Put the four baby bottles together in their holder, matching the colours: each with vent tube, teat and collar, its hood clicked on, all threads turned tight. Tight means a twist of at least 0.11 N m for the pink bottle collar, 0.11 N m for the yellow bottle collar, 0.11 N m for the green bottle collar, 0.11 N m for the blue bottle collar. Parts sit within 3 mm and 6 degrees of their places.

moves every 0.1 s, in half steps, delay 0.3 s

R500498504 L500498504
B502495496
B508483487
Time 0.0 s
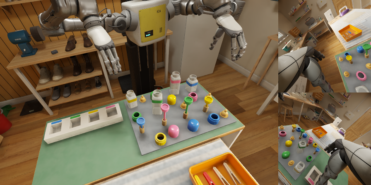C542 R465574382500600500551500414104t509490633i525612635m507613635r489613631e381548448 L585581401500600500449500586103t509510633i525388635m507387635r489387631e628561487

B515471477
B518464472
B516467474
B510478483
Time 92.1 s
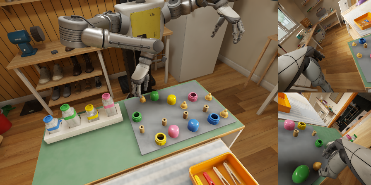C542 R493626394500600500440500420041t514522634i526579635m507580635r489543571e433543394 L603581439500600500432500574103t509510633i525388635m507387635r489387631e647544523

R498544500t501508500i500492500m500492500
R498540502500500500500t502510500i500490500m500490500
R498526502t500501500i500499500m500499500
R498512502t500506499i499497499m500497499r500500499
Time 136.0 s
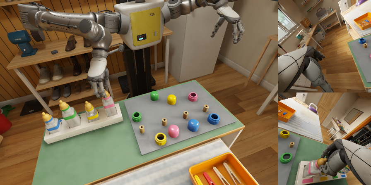C542 R452602370495600494483493402022t515531634i526571636m506568635r488546560e379533427 L603581439500600500432500574103t509510633i525388635m507387635r489387631e647544523

R510474501500498500500t499493500i500507500m500509500r500499506
R536474497500494500500
R566480493500488500500r501499506
R589494490502482500500i500500499r501499505e563496441
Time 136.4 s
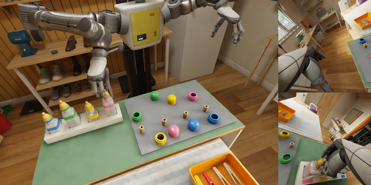C542 R453599369495600494483493402034t514525634i526577636m506575635r489545563e379533427 L603581439500600500432500574103t509510633i525388635m507387635r489387631e647544523

R602508491502478500500m501501500r500498504e571496438
R606516490502478500500
R604518490502478500500t500498500i500502500m500502500
R604518490502476500500t499495500i500505500m500505500r500500501
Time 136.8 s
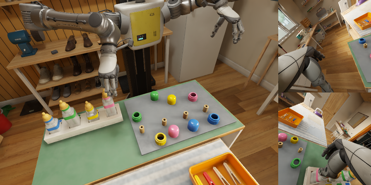C542 R468597368496600494493494400038t514523634i526578635m506578635r489544570e387532420 L603581439500600500432500574103t509510633i525388635m507387635r489387631e647544523

R604520490502476498500t499492500i500508500m500508500
R604520490502478498500t499491500i500509500m500509500
R605520488502478498500
R605520488502476498500
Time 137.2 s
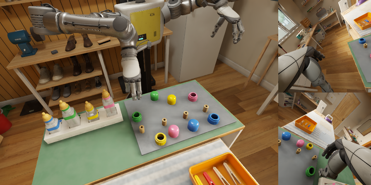C542 R494602365496600496512497401048t513519634i526583635m507583635r489543571e407534404 L603581439500600500433500574103t509510633i525388635m507387635r489387631e647544523

R603520488500476498500
R603518488500476498500
R603520488502476498500e584520479
R603520488501478496500e584522483
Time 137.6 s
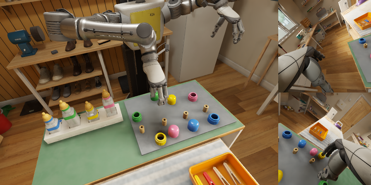C542 R517607362497600497529499404060t512513634i526589635m507589635r489543572e425539396 L603581439500600500432500574103t509510633i525388635m507387635r489387631e647544523

R601520489499478496500e583532485
R601518489499476496500
R601520487501476496500
R603522486501478496500
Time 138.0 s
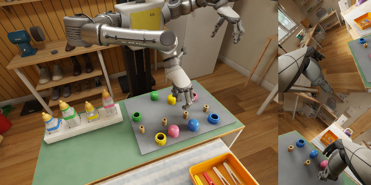C542 R540612359498600499545500411060t512513634i526589635m507589635r489543572e444544393 L603581439500600500432500574103t509510633i525388635m507387635r489387631e647544523

R601526487499478496500
R591534488500480498500
R573542490500482498500
R544540494497490496500
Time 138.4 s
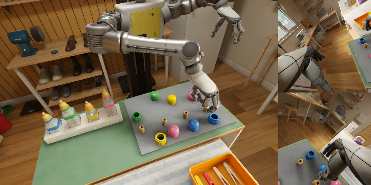C542 R563617357499600500560501420060t512513634i526589635m507589635r489543572e463552392 L603581439500600500432500574103t509510633i525388635m507387635r489387631e647544523

R516532496
R500516498
hold
hold
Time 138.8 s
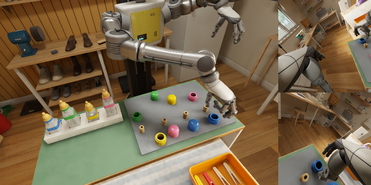C542 R574625356499600500566501425060t512513634i526589635m507589635r489543572e473558394 L604581439500600500432500574103t509510633i525388635m507387635r489387631e647544523

hold
hold
hold
R492498501
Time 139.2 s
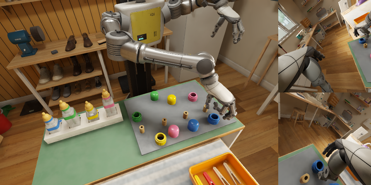C542 R574626355500600500566500425060t512513634i526589635m507589635r489543572e473560394 L603581439500600500433500574103t509510633i525388635m507387635r489387631e647544523

hold
hold
hold
R496508501
R494522501t501503500i500498500m500498500
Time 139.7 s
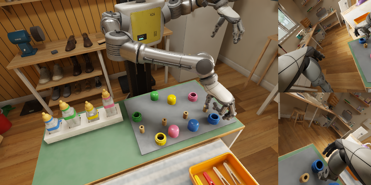C542 R574626355500600500566500425060t512513634i526589635m507589635r489543572e473560394 L603581439500600500432500574103t509510633i525388635m507387635r489387631e647544523

R494538501t501507500i500494500m500495500
R496546501t502510500i500491500m500492500
R498540502t502511500i500490500m500490500
R496528503t500499500i500500501m500499500
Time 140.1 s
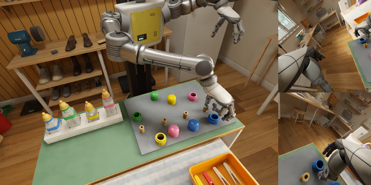C542 R573628355500600500566500425059t512513634i526589635m507589635r489543572e473561394 L603581439500600500432500574103t509510633i525388635m507387635r489387631e647544523

R496514503t500503499i499499500m500498499r500500499
Rt501510498i499496499m500496498r500500497
R498498500t501515497i499492498m500493498
Rt501513498i500493499m500493499r500500497
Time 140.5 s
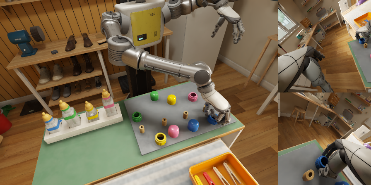C542 R573637355500600500566500425043t514521634i526580635m507581636r489543572e473566394 L603581439500600500432500574103t509510633i525388635m507387635r489387631e647544523

R496494501t500513498m500493499r500500497
R496482503t500513498r500500497
R492466501t500513497r500501497
R472446500500504500500t500513497r500501497
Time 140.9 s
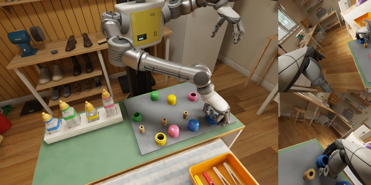C542 R573638355500600500566500425041t514523634i526579635m507580635r489543568e473566394 L603581439500600500432500574103t509510633i525388635m507387635r489387631e647544523

R445434499502510500500t500513497r500501497
R421434500502514500500t500512498i499494499r500501497
R403444499500516500500t500512498
R395456498500516500500t500512498r500501498
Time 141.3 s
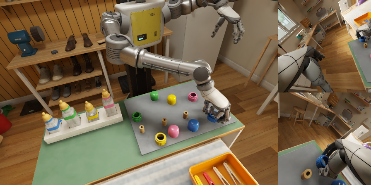C542 R571631355500600500565500424040t514523634i526579635m507580635r489544564e471562393 L604581439500600500433500574103t509510633i525388635m507387635r489387631e647544523

R393462498502516502500t500513498r500501499
R391468498502516502500t500513498r500501499
R391470498502516502500t500513497
R389470498502516502500t500513497
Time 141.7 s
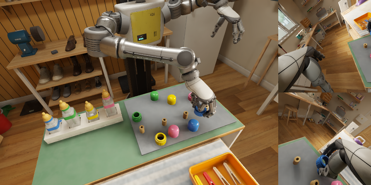C542 R549619354501600499555499417041t514523634i526579635m507580635r489546561e448550391 L603581439500600500433500574103t509510633i525388635m507387635r489387631e647544523

R389470498502516502500t500513497
R391470498500516502500t500513498
R391470498500516502500t500513498
R391470498502516502500t500513498
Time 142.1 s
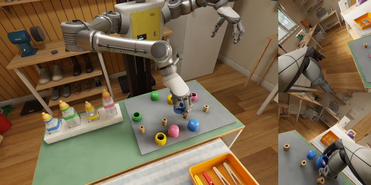C542 R529613353501600500546499411040t514523634i526579635m507580635r489546560e432546393 L603581439500600500433500574103t509510633i525388635m507387635r489387631e647544523

R391470500502516500500t500513497
R391470500502516500500t500513497
R391470498502516502500t500513497
R391470498500516502500t500513498
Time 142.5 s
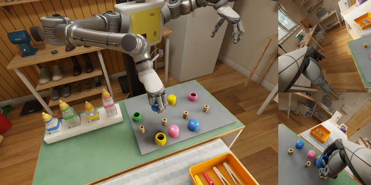C542 R503606353501600500534500406040t514523634i526579635m507580635r489546560e408540402 L603581439500600500433500574103t509510633i525388635m507387635r489387631e647544523

R393470498500516502500t500513498
R393468500500516502500t500513498e440484552
R393468500500516500500t500513497e445482556
R395468498500516500500t500513497
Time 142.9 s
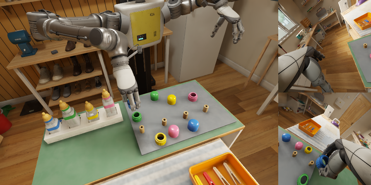C542 R483600352501600500524500403040t514523634i526579635m507580635r489546560e396538410 L603581439500600500433500574103t509510633i525388635m507387635r489387631e647544523

R395470498502516502500t500513497
R395470498502516502500t500513497
R395470498500516500500t500513498
R393470500500516500500t500513498
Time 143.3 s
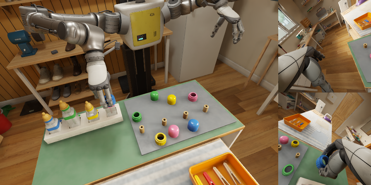C542 R457593351501600500511500401040t514523634i526579635m507580635r489546560e379534426 L603581439500600500432500574103t509510633i525388635m507387635r489387631e647544523

R393470500500516502500t500513498
R393474500500516502500t500513497
R395480500500516500500t500513497
R393486500500516500500t500513497
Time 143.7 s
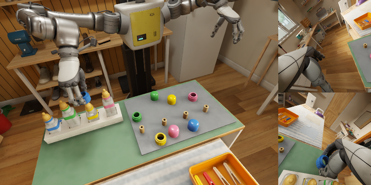C542 R433587350501600500499500400040t514523634i526579635m507580635r489546560e370533439 L603581439500600500433500574103t509510633i525388635m507387635r489387631e647544523

R393496500500516502500t500513497
R395512500498516502500t500513498
R401530499498516502500t500513498
R423554500500514500500t500513498
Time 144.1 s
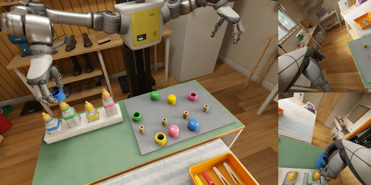C542 R410584350501600501487501401040t514523634i526579635m507580635r489546560e365533449 L603581439500600500433500574103t509510633i525388635m507387635r489387631e647544523

R450570501500512500500t500513497
R476560501t500513497
R492540503t500513497
R501516504t500513497
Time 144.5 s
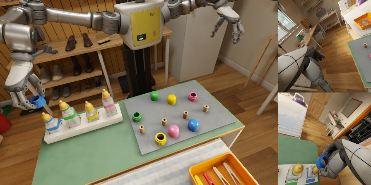C542 R391593349501600501476501403040t514523634i526579635m507580635r489546560e363533454 L603581439500600500432500574103t509510633i525388635m507387635r489387631e647544523

Rt500513497
Rt500513498
Rt500513498
Rt500513498
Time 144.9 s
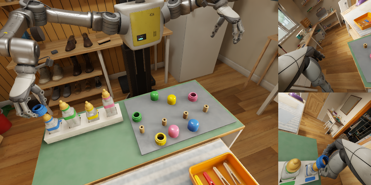C542 R389601349500600500474500403040t514523634i526579635m507580635r489546560e363533453 L603581439500600500432500574103t509510633i525388635m507387635r489387631e647544523

Rt500513497
R503498504t500513497
R505496505t500513497
Rt500513497
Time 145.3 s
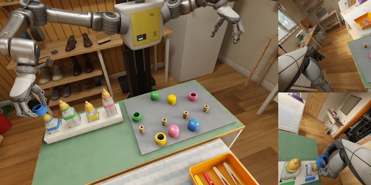C542 R389601349500600500474500403040t514523634i526579635m507580635r489546560e363533453 L603581439500600500432500574103t509510633i525388635m507387635r489387631e647544523

Rt500513498
Rt500513498
Rt500513498
R503506504t500513497
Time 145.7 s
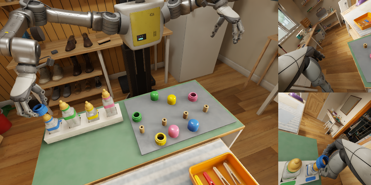C542 R389600349500600500474500403040t514523634i526579635m507580635r489546560e363533453 L603581439500600500433500574103t509510633i525388635m507387635r489387631e647544523

R503524504500502502500t500513497
R501538504t500513497
R501540504t500513497m500493498
R503536504t500513498
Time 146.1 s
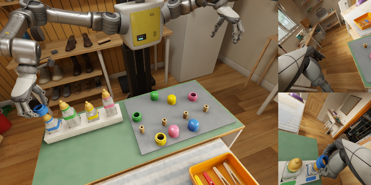C542 R389603349500600500474500404040t514523634i526579635m507580635r489546560e364533453 L603581439500600500432500574103t509510633i525388635m507387635r489387631e647544523

R501528504t500513498
R501522504t500513498
R500518502t500513497
R500512502t500513497
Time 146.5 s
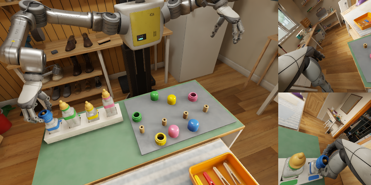C542 R389611349499600501473500404040t514523634i526579635m507580635r489546560e364534451 L603581439500600500433500574103t509510633i525388635m507387635r489387631e647544523

Rt500513497
R501502504t500513497
Rt500513497
Rt500512497
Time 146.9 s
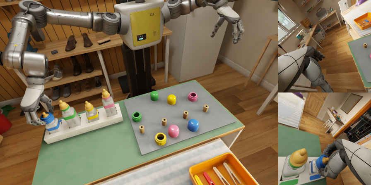C542 R389614349499600500473500404040t514523634i526579635m507580635r489546560e364534450 L603581439500600500432500574103t509510633i525388635m507387635r489387631e647544523

R501502504500516500500t500518497i499492499m499490498
R501502504500556500500t501522495i499489498m499488497
R500502502500590502500t501523495m499487497
R500502502500604502500t501523494i499488497e536516423
R500502502500606502500t501523494i498488498
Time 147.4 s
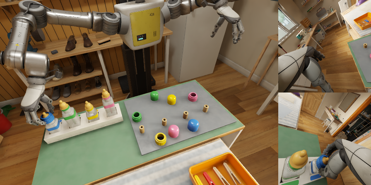C542 R389614349500600500464500407040t514524634i526579635m507580635r489546560e365534449 L603581439500600500432500574103t509510633i525388635m507387635r489387631e647544523

R500502502500604502500t501523494
R501502504502606502500t501523494
R501502504502606502500t501523494e564520417
R501504504501606504500t501523494
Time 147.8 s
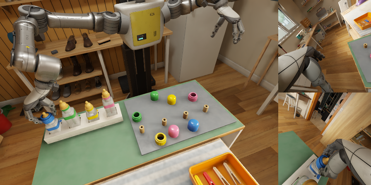C542 R389614349500600500410500457039t514524634i526579635m507580635r489546560e371537436 L603581439500600500433500574103t509510633i525388635m507387635r489387631e647544523

R501502504501606504500t501523494
R501502504502604502500t501523494
R501504504500604500500t501523494
R501504506500606500500t501523494e550540453
